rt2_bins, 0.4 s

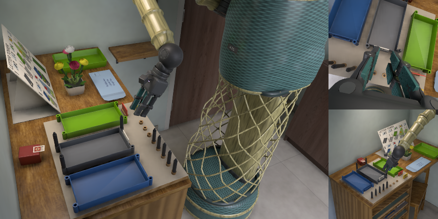R 702 74 172, 48 -3 -88, -8 -100 0, 27. Base. Camera 1110 804 838, -46 -64 -62, -85 52 8

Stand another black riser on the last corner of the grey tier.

0 98 163 82 129 126 128 194 128 128 128
